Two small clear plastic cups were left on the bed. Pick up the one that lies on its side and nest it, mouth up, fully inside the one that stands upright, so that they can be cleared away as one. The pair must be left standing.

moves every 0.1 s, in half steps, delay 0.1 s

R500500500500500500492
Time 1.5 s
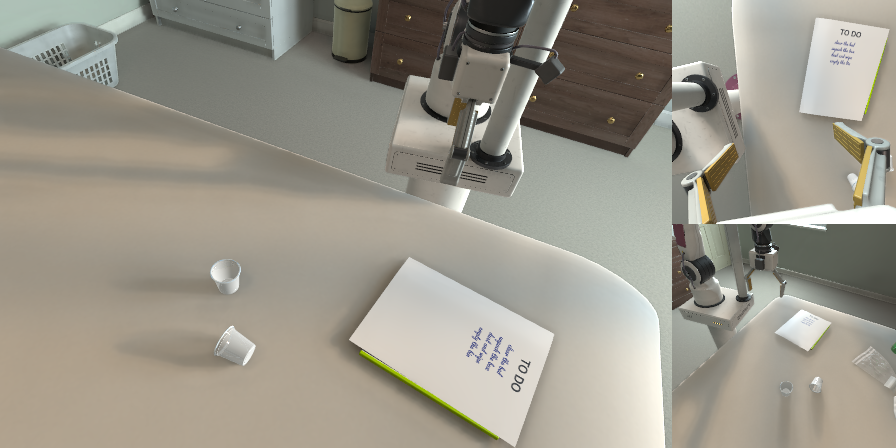C548 R550603388500600500475500403144

R489504493500490500500
R475508482498474501484
R453516469500454503500
R437520459500436506492
R420526452500424506500
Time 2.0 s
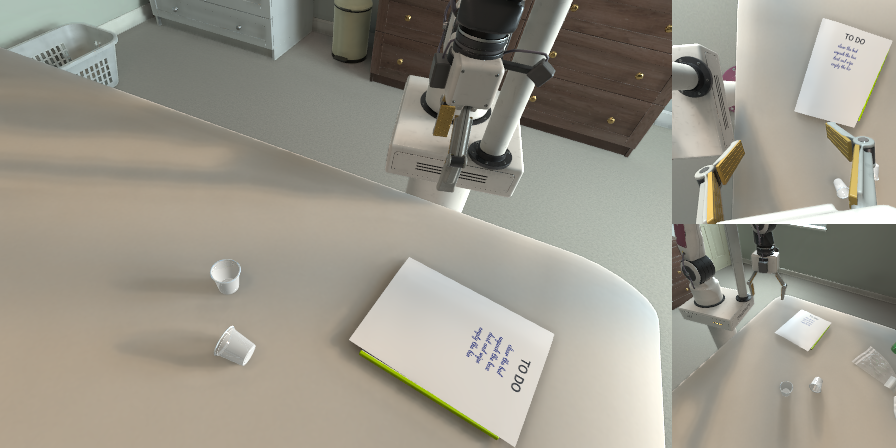C548 R545604385499600500493500400124

R414526447498416507494
R410528445496412508500
R410528445498410510492
R410528445498410510500
R410528445498410510492
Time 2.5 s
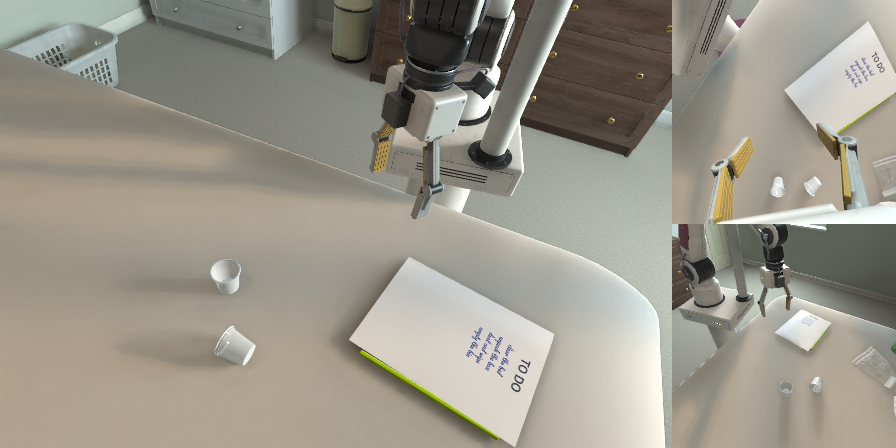C548 R527610373495600497554500416104

R411528447498412510500
R411528447496412511493
R411528447498412513500
R412528449498412513492
R414530447498412513500
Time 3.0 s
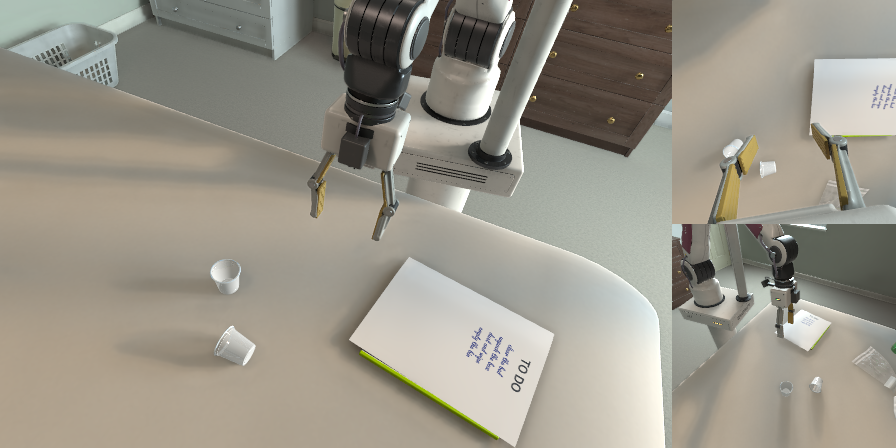C548 R507616362493599491594504467085

R413530450498414513493
R415530449499414514500
R416530450497416515493
R418532452497416515500
R418534452496416517492
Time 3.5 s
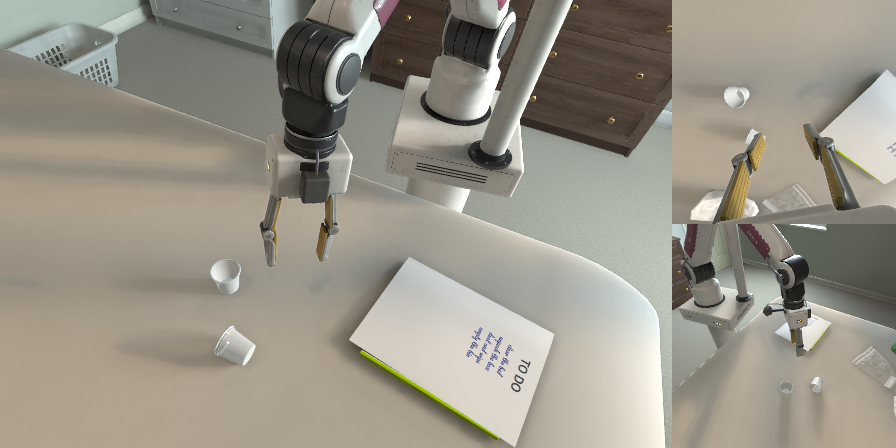C548 R489623350491598485594513531066

R419534453496416517500
R419536453497416518500
R426536455497420518500
R432536460496428517500
R446536467496440514500
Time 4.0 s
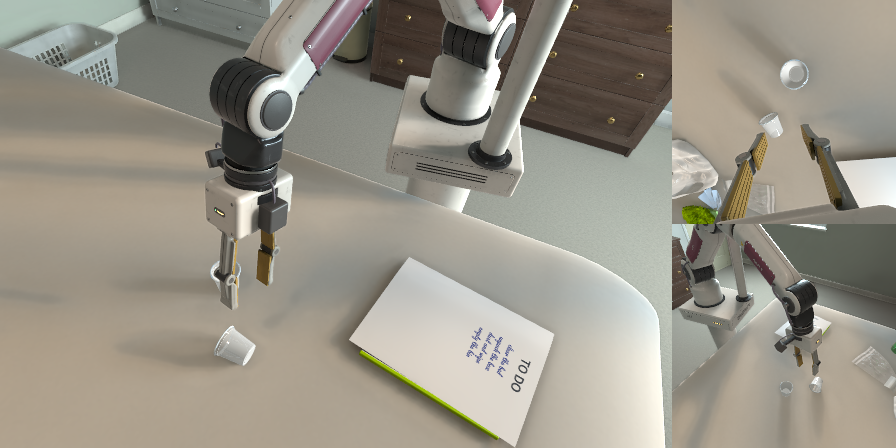C548 R471631340492597478556523579057

R457534474496454511500
R473528481498470507500
R485516489498484504500
hold
hold
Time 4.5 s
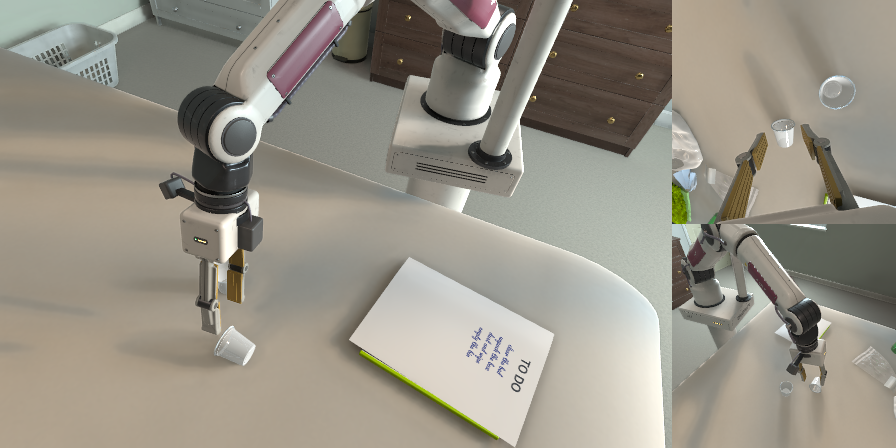C548 R464637335493596474531527591057

hold
R497512497499504498500
R496528493498508494500
R495546488498512491500
R496554485497512490500
R496552485
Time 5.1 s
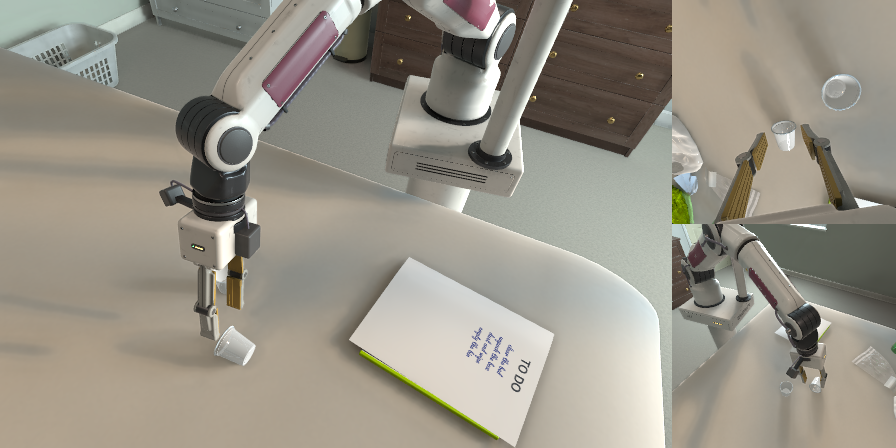C548 R464640334494596473535527590057

R495548488497504497490
R497538490
R498530491
R498518494
hold
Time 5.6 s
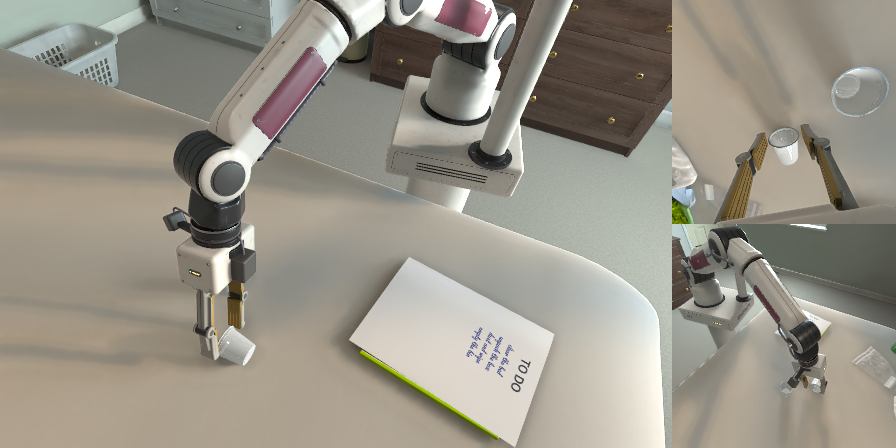C548 R463650332496596472539527588057

hold
R500500500500500500496
hold
hold
hold
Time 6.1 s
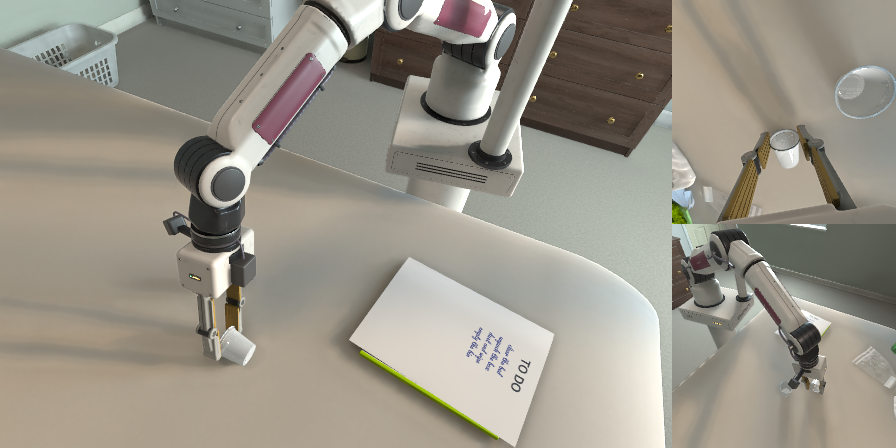C548 R463651331496596472539527588044

R497478503499494511500
R494458505498488523500
R489444512497478539500
R486450517497470549500
R484458521495462556500
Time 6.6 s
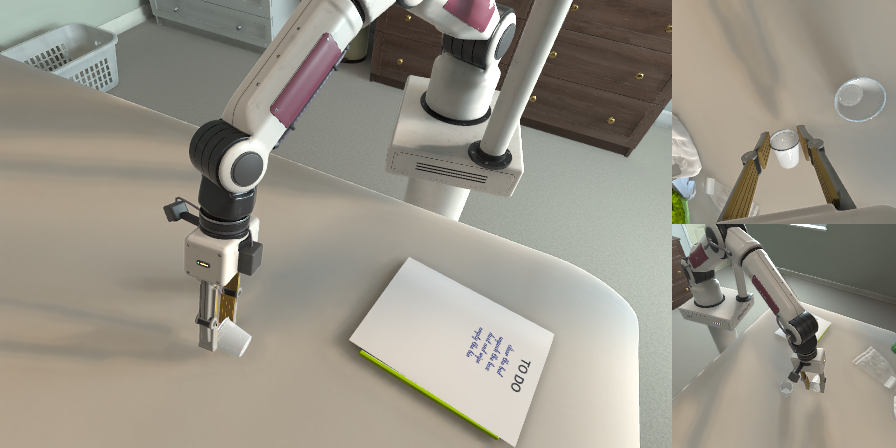C548 R461645332484594470527534590044

R485466523494458558500
R488472523490460553500
R491476521487462550500
R492478522485466547500
R494482524486466546500
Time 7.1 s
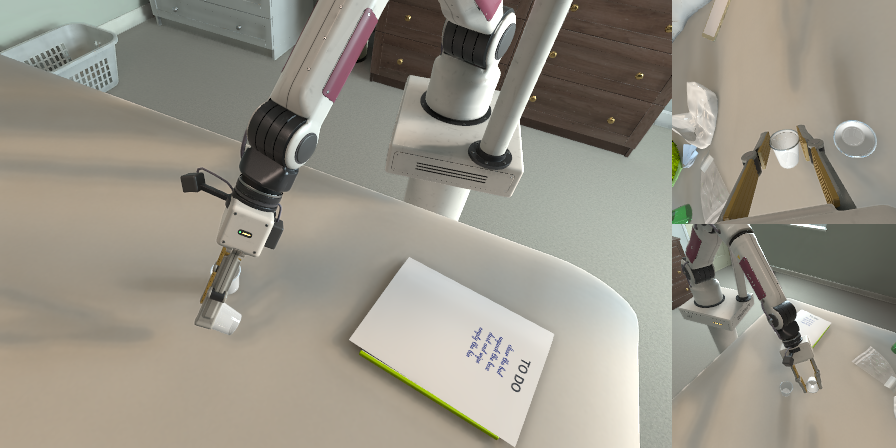C548 R458638337460579455484543589044

R493482526487464547500
R493480529487460550500
R493480532489452552500
R496480535487446553500
R498480541486442551500
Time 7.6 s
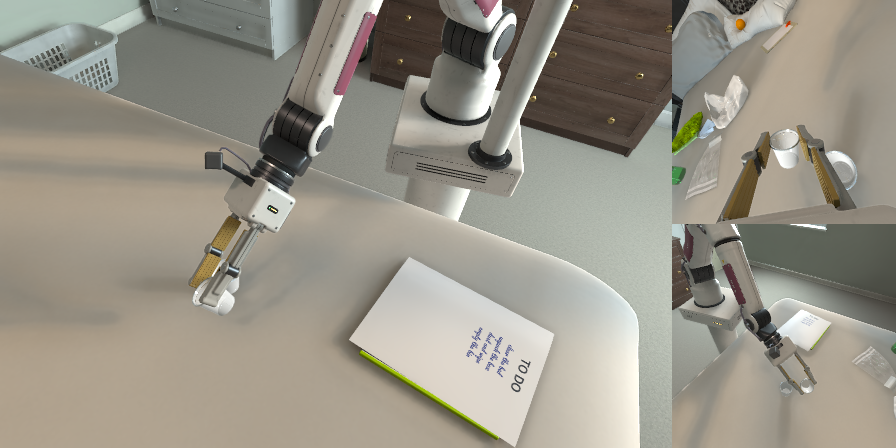C548 R457634343452557434443537573044

R502480546484438550500
R504480549483436551500
R508484550483436548500
R511490551482442544500
R512498548483450538500
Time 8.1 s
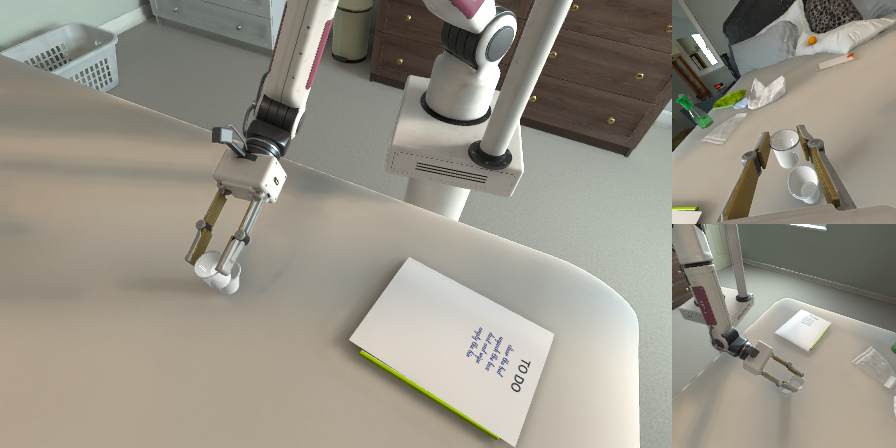C548 R458630353471533410407514535044

R511508541485460529500
R509514532490470519500
R505512519493482511500
hold
hold
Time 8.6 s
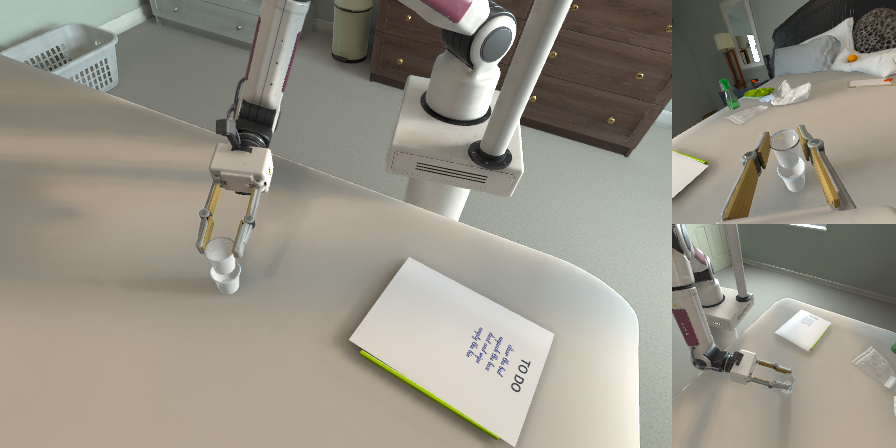C548 R460631361490521403401499510044

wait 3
R500502500
R500506500
R499510498
R497512500
R497514500502500499500
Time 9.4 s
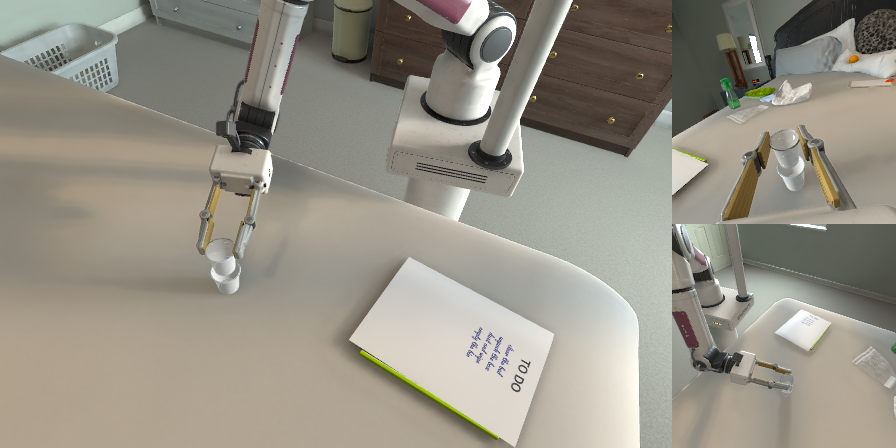C548 R460632361490521403400499510044

R500514500
R500514500
R500512500
R500512500
R500512500
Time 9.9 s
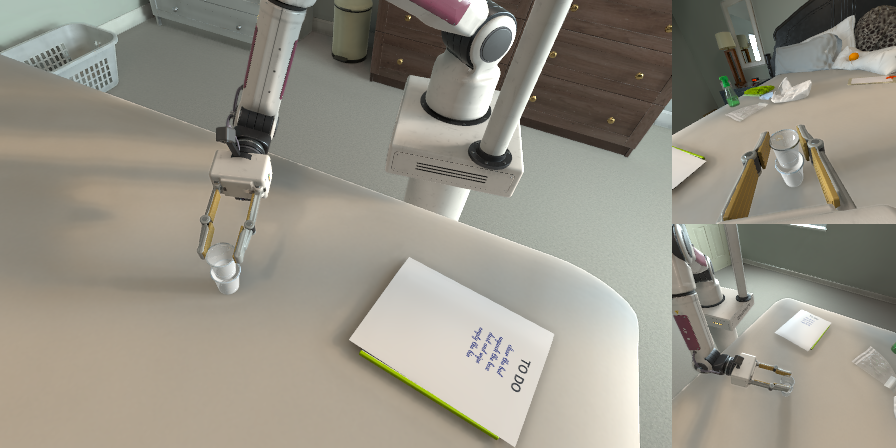C548 R459635361490521403400500510044

R500512500
R500512500
R500512500
R500512500
R500512500
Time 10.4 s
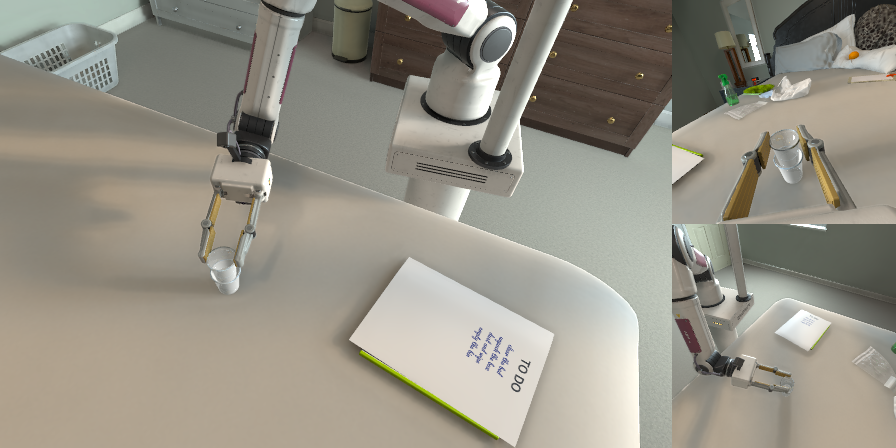C548 R459638361490521403400500510044

R500512500
R500510500
hold
hold
R500500500
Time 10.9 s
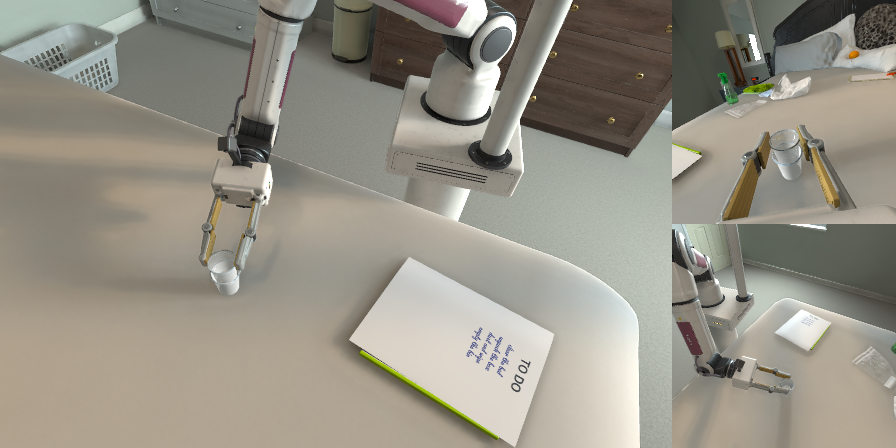C548 R459640361490521403400499510045

hold
hold
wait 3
R500500500500500500525
R500496503500500500530
R502484512
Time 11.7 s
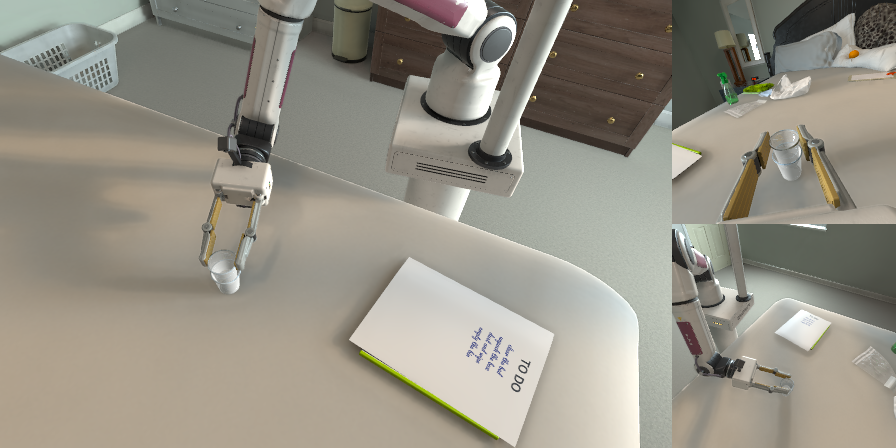C548 R459640361490521403400500510044

R502470521500500500540
R503452534
R505440543500500500510
R506434547
R506436547500500500511
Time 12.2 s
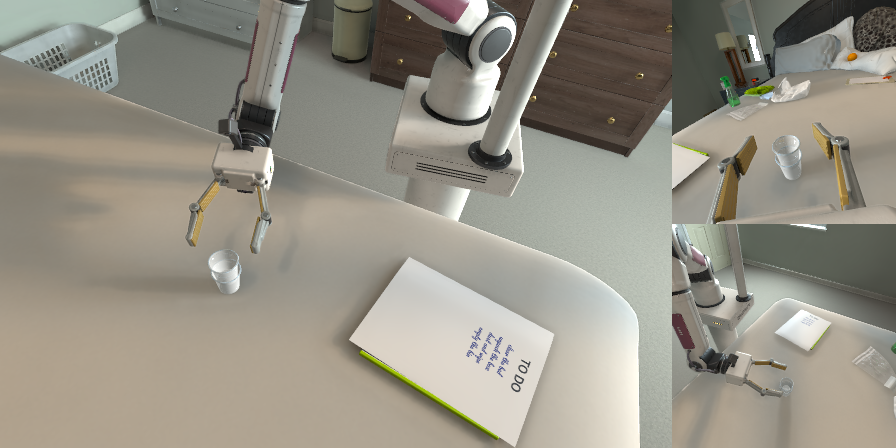C548 R460632366490521403401500510099

R505444540
R503456531
R503474519
R501488510
hold
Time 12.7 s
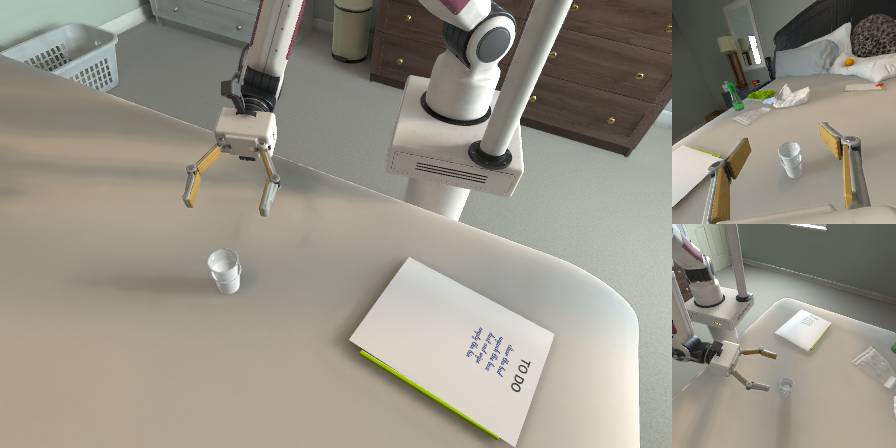C548 R461621374490522403401500510110

hold
hold
hold
hold
hold
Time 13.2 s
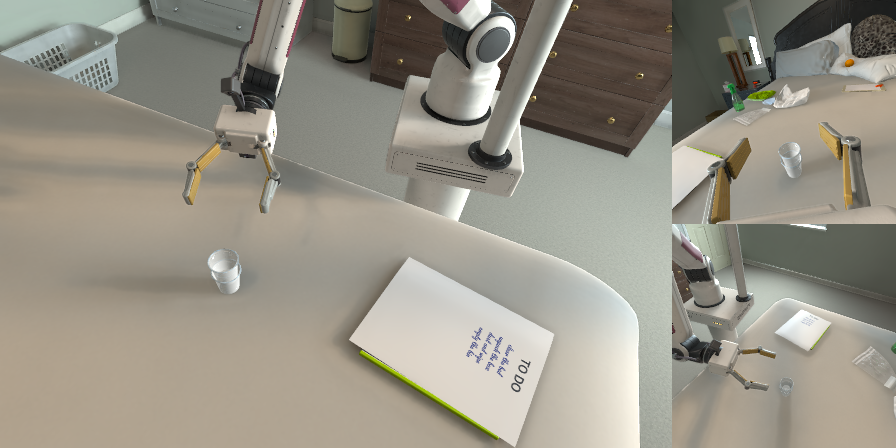C548 R461621375490521403401500510110

hold
hold
hold
hold
hold
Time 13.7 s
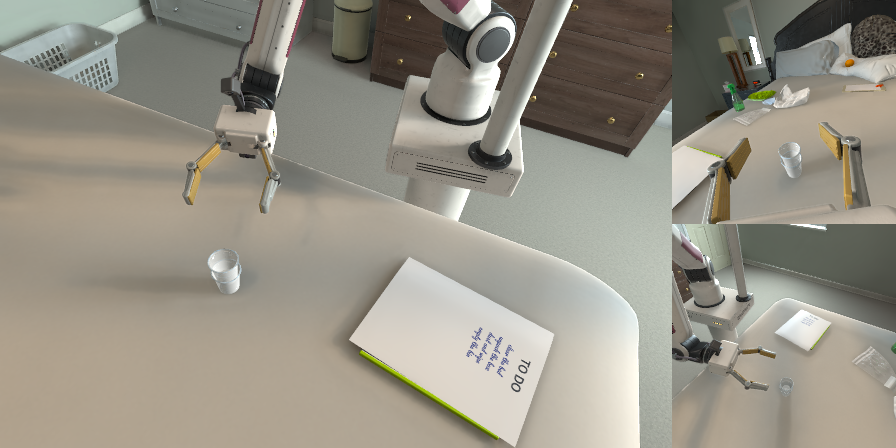C548 R461621375490521403401500510110

done
